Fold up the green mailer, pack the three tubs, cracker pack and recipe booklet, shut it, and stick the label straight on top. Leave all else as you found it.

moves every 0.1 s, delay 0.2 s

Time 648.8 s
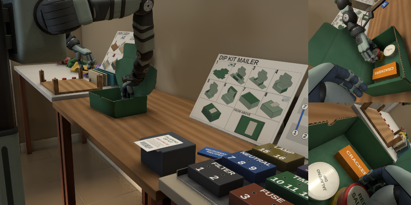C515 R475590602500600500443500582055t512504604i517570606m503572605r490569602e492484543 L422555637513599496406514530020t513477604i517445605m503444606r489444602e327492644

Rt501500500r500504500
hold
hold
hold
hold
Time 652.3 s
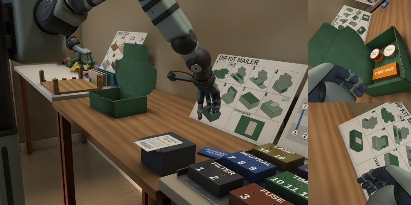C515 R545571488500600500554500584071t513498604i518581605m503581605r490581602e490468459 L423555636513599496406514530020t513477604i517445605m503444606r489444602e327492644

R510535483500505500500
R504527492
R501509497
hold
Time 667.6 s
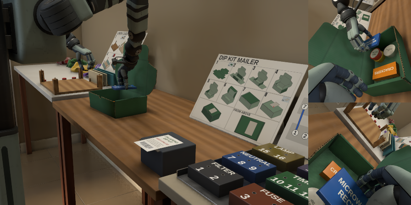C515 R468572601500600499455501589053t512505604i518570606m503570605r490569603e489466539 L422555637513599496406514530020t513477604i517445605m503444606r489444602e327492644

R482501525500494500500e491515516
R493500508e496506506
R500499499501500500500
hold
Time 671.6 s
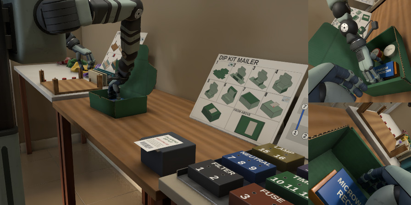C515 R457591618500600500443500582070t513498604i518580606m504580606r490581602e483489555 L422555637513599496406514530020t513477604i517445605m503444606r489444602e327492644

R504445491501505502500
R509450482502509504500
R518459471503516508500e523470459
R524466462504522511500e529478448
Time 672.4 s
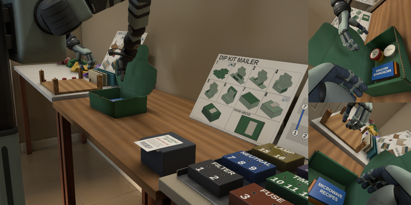C515 R468559600485598509477487596069t513499604i518580606m504580606r490581602e494464529 L423555636513599496406514530020t513477604i517445605m503444606r489444602e327492644

R525472456504525511500
R526472455504525512500
R526472455504525512500
R526472456504525512500
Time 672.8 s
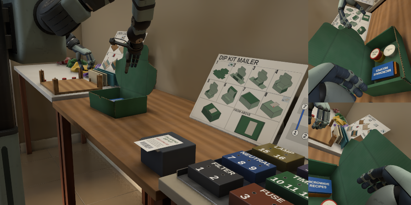C515 R478547583475594523516481597069t513499604i518580606m504580606r490581602e499459501 L422555637513599496406514530020t513477604i517445605m503444606r489444602e327492644

R525472456504525512500
R522474459503523511500
R513484474502514507500
R505494490
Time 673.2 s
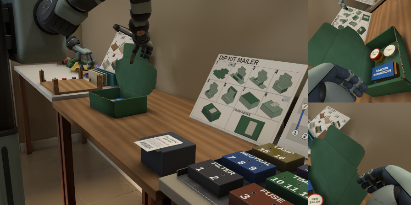C515 R488535565470587540553481582069t513499604i518580606m504580606r490581602e492460470 L422555636513599496406514530020t513477604i517445605m503444606r489444602e327492644

R502500499499501500500
hold
hold
hold
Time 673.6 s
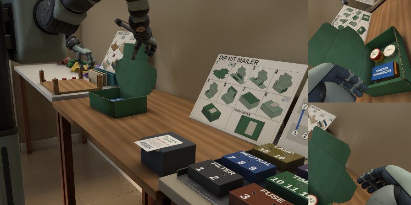C515 R491533561470585543561483577069t513499604i518580606m504580606r490581602e487461460 L423555636513599496406514530020t513477604i517445605m503444606r489444602e327493644

hold
hold
R499500499
hold
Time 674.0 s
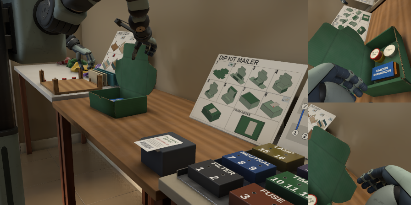C515 R491533561470585543561482577069t513499604i518580606m504580606r490581602e486461460 L422555636513599496406514530020t513477604i517445605m503444606r489444602e327492644

hold
hold
B500501500
B496509500
R499499499 B489522500
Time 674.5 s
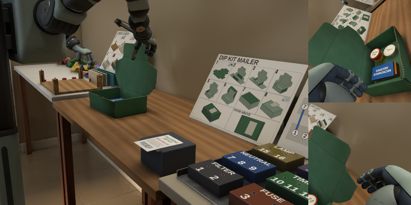C515 R491533561470585543561482577069t513499604i518580606m504580606r490581602e486461460 L423555636513599496406514530020t513477604i517445605m503444606r489444602e327492644

B482535500
B479543500
B479543500
B484533500
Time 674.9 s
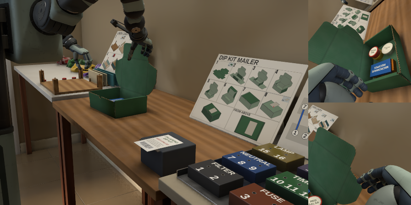C515 R484533564470585543561483577069t513499604i518580606m504580606r490581602e478461463 L416555640513599496406513530020t513477604i517445605m503444606r489444602e319492648

B491519500
hold
hold
hold
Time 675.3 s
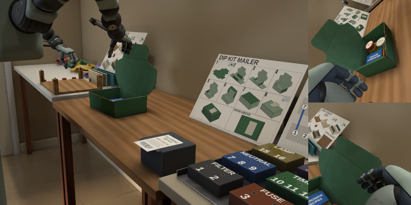C515 R466532574471586542561482578069t513499604i518580606m504580606r490581602e464461471 L398556649514599496406515530020t513477604i517445605m503444606r489444602e305493655

hold
hold
hold
hold
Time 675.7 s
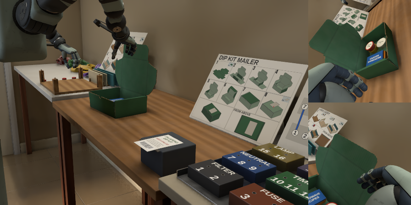C515 R470533572470585543561483577069t513499604i518580606m504580606r490581602e465461471 L402555647513599496406513530020t513477604i517445605m503444606r489444602e305492655

hold
hold
hold
R513491513503503504500t499502500i500499500m500498500r500497500 L516506488501508501500t500503500i500497500m500497499r500497500
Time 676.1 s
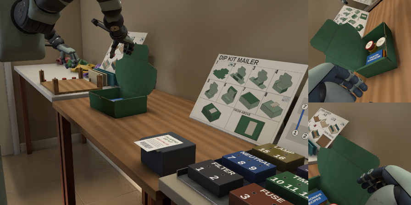C515 R469533572470585543561482577069t513499604i518580606m504580606r490581602e464461471 L401555648513599496406514530020t513477604i517445605m503444606r489444602e305492655

R527484526505506508500t499506500i500496500m500495500r500494500 L534513478501516501500t500506500i500494500m500494499r500494500
R536482533506507511500t500509500i500493500m500492500r500491500 L545517473501520502500t500509500i500491500m500491500r500491500
R537482533507507511500t500511500i500490500m500490500r500490500 L546517474501520502500
R535481531507507510500t500511500i500490500m500489500r500489500 L544515472502520502500t500504500
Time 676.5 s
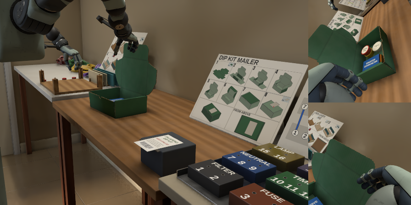C515 R474529577468582547565483574065t513501604i518579606m504579606r490578602e467460476 L407558643512599495410513541024t513479604i517442605m503442605r489442602e314500661

R533480530507507510500t500504500i500490500m500495500r500495500 L542514470502520502500e569527508
R532480530507507510500t500503500i500496500m500495500r500495500 L541514471502519502500e568522501
R531481528506507510500t500499500i500499500m500499500 L539514473501518502500e564517495
R519488518504504506500t500507499i500496499m500496499 L524509484501511501500
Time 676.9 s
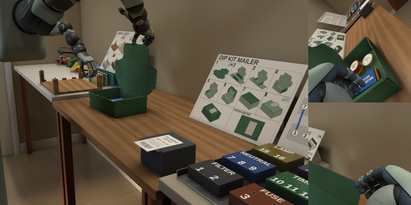C515 R490522592461571558574488566042t513512605i518567606m504567606r490567602e472458487 L427565631507600494425509566037t512486604i517435605m503435605r489435602e342514667

R506496506t499500500i500498500m500498500 L508503494
Rt500501500i500499500m500499500
Rt500500501m500499500
Rt500501500
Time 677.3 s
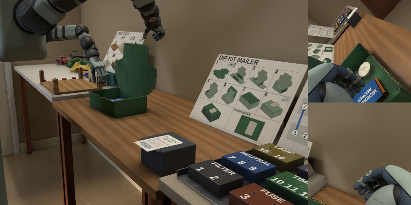C515 R499517601458564564579492560036t513515604i518563605m504564605r490564602e475459494 L438570624504600495437506577038t512486604i517435605m503435605r489435602e359518666

hold
R501501501
R501501502 L500500501
hold
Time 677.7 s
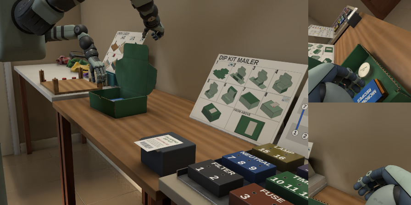C515 R499517600458564564579491560036t512515605i518564606m504563605r490564602e475459494 L437569624504600495437507577038t512486604i517435605m503435605r489435602e359518666

L499499500
hold
hold
R493508508 L499509499
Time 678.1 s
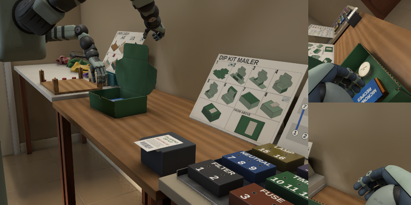C515 R499517601458564564579491560036t512515604i518564606m504563605r490564602e475459495 L438570624504600495437507577038t512486604i517435605m503435605r489435602e359518666

R486516516 L498519499
R483520520500499500500 L497524499500499500500
R483519521 L497524499
R484519520500499500500 L497524498
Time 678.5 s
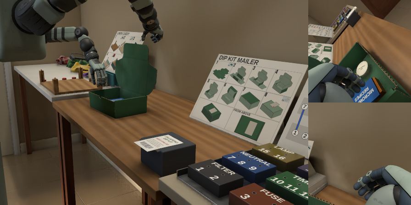C515 R497520604458564564579491560036t512515604i518564606m504563605r490564602e476460499 L437573624504600495437506577038t512486604i517435605m503435605r489435602e359520665

R484518518500499500500 L497522498500499500500e498513495
R490511510 L498513498
hold
hold
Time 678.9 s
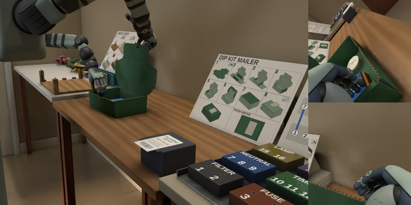C515 R490529613457564563578491562036t512515604i518564606m504563605r490564602e479463508 L437584624504600495436506576038t512486604i517435605m503435605r489435602e358524664

hold
R499499499
hold
R498499500
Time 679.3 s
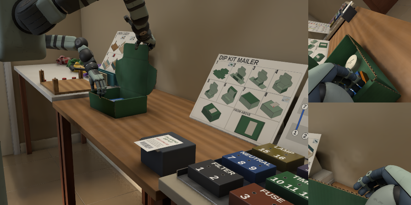C515 R489530614457564564578491562036t512515604i518564606m504563605r490564602e479463510 L436585623504600495435506576038t512486604i517435605m503435605r489435602e358525664

R498498499 L499499499
R498498499
hold
hold
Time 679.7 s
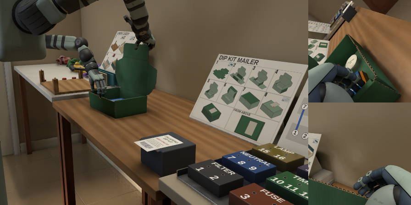C515 R489530614457564563578491562036t512515604i518564606m504563605r490564602e479463510 L436585624504600495435506576038t512486604i517435605m503435605r489435602e358525664

hold
Rt500503500i500496500m500497500r500497500 Lt500496500i500503500m500504500r500504500
Rt500505500i500494500m500495500r500495500 Lt500493500i500506500m500507500r500507500
Lt500490500i500509500m500510500r500510500
Rt500504500i500494500m500495500r500495500 Lt500489500i500511500m500511500r500511500
Rt500504500i500494500m500495500r500495500 Lt500490500i500511500m500506500r500506500
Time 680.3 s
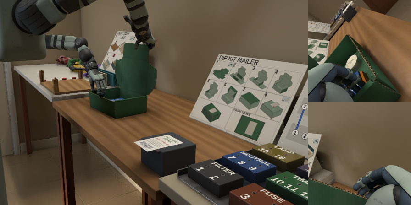C515 R489529614457564563578491562031t512517604i518561606m504561605r490562602e479463510 L436585624504600495435506576032t513483604i517438605m503438605r489438602e358525664

Rt500504500i500494500m500495500r500495500 Lt500497500i500504500m500506500r500506500
Rt500504500i500494500m500495500r500495500 Lt500497500i500504500m500504500r500504500
Rt500504500i500494500m500495500r500495500 Lt500497499i500501499m500502499r500506500
Rt500504500i500494500m500495500r500495500 Lt501488496i500506498m500503498
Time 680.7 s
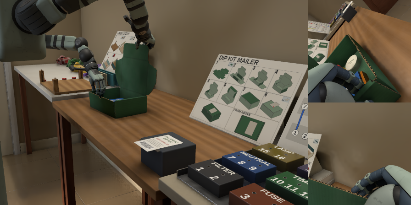C515 R489529614457564563578491562020t513522605i518554606m504555605r490556602e479463510 L436585624504600495435506576011t513473605i517449605m503448606r489447602e358525664

Rt500505500i500493500m499495500r500495500 Lt502482493i500509496m500504497
Rt500505500i500493500m499495500r500495500 Lt502481492i500509497r501505498
Rt500505500m500495500r500495500 Lt502480491i499509496m501505498r501506497
Rt500505500m500495500r500495500 Li499509496
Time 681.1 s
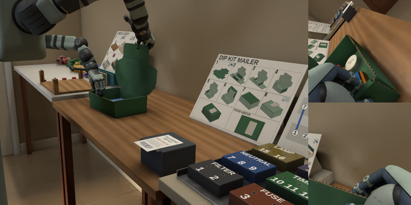C515 R489529614457564563578491562009t513526605i518547606m504549605r490550602e479463510 L436585624504600495436506576006t513471604i518452604m503451604r489451603e358525664

Rt500501500i500497499m500499500r500495500 Lt502479491i499511496m501506498
Rt501513495i499491496m500498498r500493500 Lt502480491i500510496r501505498
Rt503524488i498485493m501495496r500494500 Lt502481492i500509497m500505498
Rt504532482i498481490m501493495 Lt502482493i499508497m500504498r501504498
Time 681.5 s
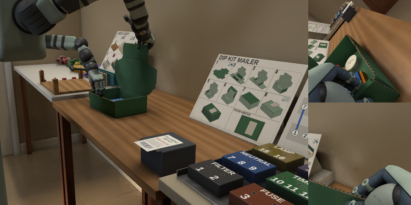C515 R489529614457564563578491562002t513529605i518543606m503544605r490544602e479463510 L436585623504600495436506576004t513470603i517453604m504452604r489451602e358525664

Rt504531484 Lt502484494i499507497
Rt503529485i497479489m500495498r501494497 Lt502486495i499506498m500503499
Lt502487496r500503499
Lt501488496i500505498
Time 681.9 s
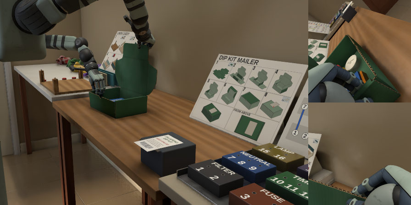C515 R489530614457564563578491562000t513532604i517542606m504542603r489540603e479463510 L436585624504600495436506576005t513470604i517453604m504452604r490451602e358525664

Lm500503499
Lt501489496i500504498m500502499
Lt501490497
hold
R499499498 Lt501488495i499506498m500503498
Lt502487495
Lt502486495i499507498m500504499
Lt502484494i500508497
Lt502483494i500509497m500505499
R499499499501500499500 Lt502485494i500508497
R499498498508500491500 Lt502486495i499507497
R499498498515500482500 Lt502488496i499506498m500504498
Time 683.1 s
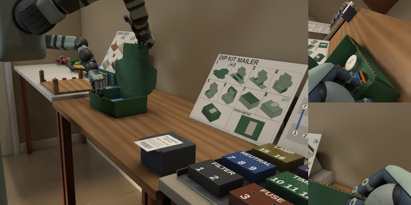C515 R489529614457564564578491562000t513532604i518542605m504541603r489539603e479463509 L436585624504600495436506576005t513470604i518453604m503452605r489451603e358525664

R499499498518500477500 Lt501489496i499505498m500503498
R499499498518500477500 Lt501490497r500503499
R496500496519500477500 Lt501491497i500504498
R492500493519500477500t500529485r500499500e511545501
